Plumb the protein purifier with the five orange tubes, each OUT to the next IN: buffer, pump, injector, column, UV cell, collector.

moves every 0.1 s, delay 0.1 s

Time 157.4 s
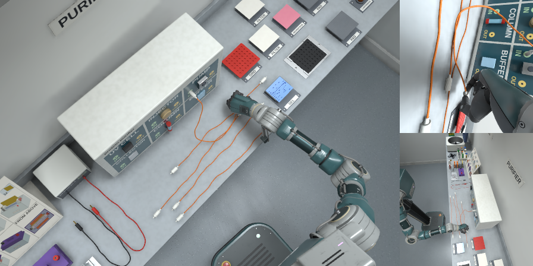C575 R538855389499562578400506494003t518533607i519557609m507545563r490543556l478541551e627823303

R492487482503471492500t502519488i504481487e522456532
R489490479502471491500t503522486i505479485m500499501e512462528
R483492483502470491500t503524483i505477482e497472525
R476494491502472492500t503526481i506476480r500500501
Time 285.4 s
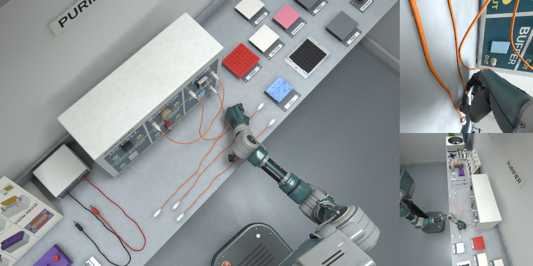C575 R543866377547565559422499563002t518534606i519558608m506543569r490540561l479540555e602839281

Rm500500497r500500497l500500498
Rm500500497l500500498
Rm500500497r500501497l500501498
hold
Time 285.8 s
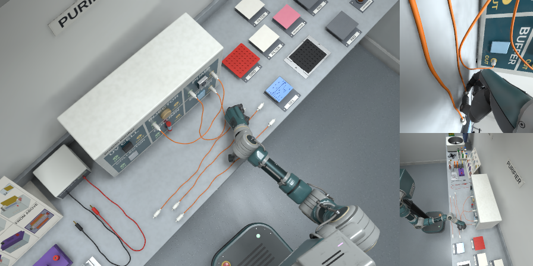C575 R543866377547565559422499563002t518534606i519558608m506544566r491540559l479540553e602839281

Rm500501498l500501499
Rr499501499l500501499
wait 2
R502489499r500502499
R505477498500499500500
R514463497501496499500
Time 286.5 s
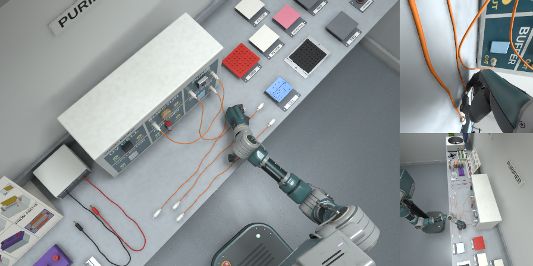C575 R543863377547565560422499563002t518534606i519558608m506545563r490542556l478542551e603839281

R522453495502492498500
R523445494504485496500
R517440493505479493500
R511437494506475492500
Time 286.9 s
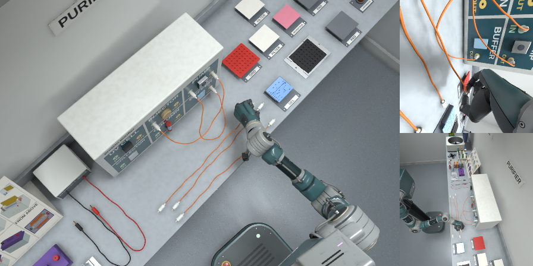C575 R551842375539560570413500549002t518534606i519558608m506545563r490543556l478542551e621834287

R506436496506472492500
R503435498506473492500
R500434501506474492500
R497433503505475492500
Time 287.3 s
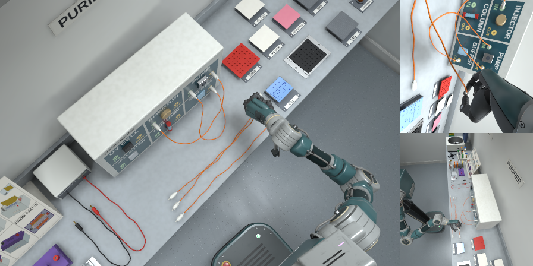C575 R553814374515549586401509512002t518534606i519558608m506545563r490543556l478542551e640816304

R496433505505475493500
R496433506505476493500e521440532
R496433508505477494500e513444527
R493435513504478494500e501452526
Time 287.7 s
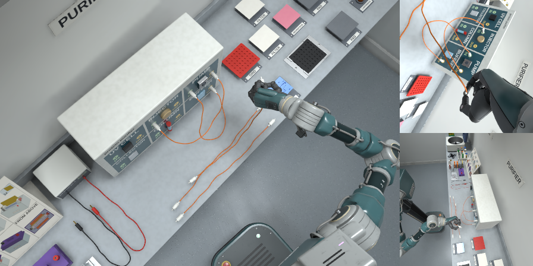C575 R551790376491543590404520481002t518534606i519558608m506545563r490543556l478542551e647796316

R490439519504480495500e478476527
R485446525503484496500e453499530
R480453529502487496500e445498531
R478456532503489497500
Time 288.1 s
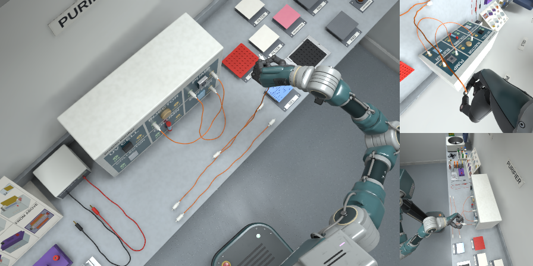C575 R546764384469539587415530456002t518534606i519558608m506545563r490543556l478542551e638785328

R480457532503490498500
R484464526502492498500
R488473518502495498500
R492479511502497499500
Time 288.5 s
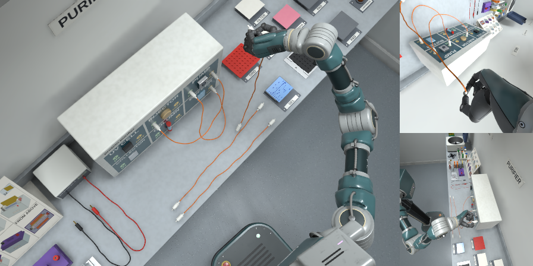C575 R536746399457539582425535444002t518534606i519558608m506545563r490543556l478542551e615774340

R496480505
R498480502
R498479501
R498480502
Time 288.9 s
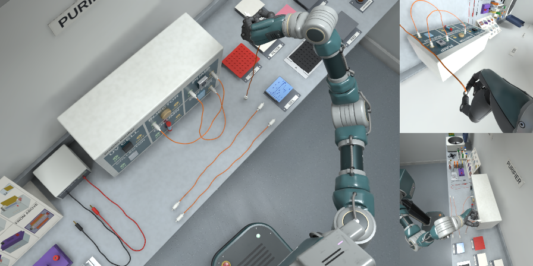C575 R535738402456538581426536443002t518534606i519558608m506545563r490543556l478542551e609768342

R498482502
R499488500
R500494498
hold
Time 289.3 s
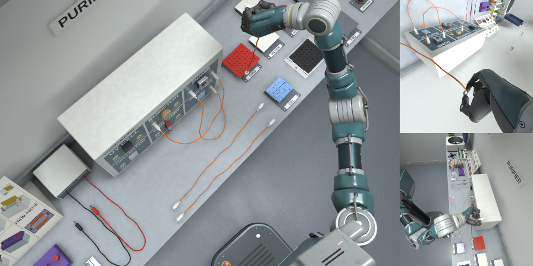C575 R534732403456538581426536443002t518534606i519558608m506545563r490543556l478542551e607764343

hold
hold
hold
hold
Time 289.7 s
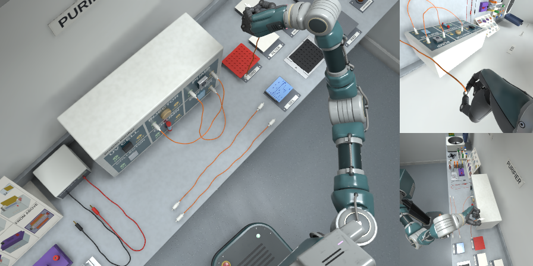C575 R534732403456538581426536443002t518534606i519558608m506545563r490543556l478542551e607764343

R500499497
hold
hold
hold
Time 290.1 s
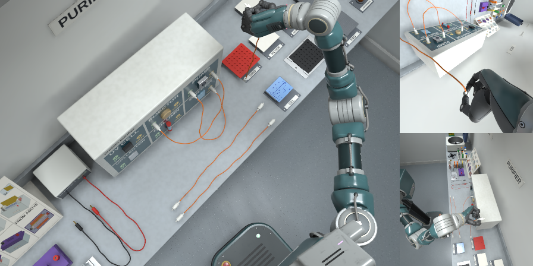C575 R534732403456538581426536443002t518534606i519558608m506545563r490543556l478542551e607764343

hold
R505506491t502511494i502487492
R508513483499500500500t503519489i504481486m500500501r500500501l500499501
R506521472497500501500t503524484i505476481
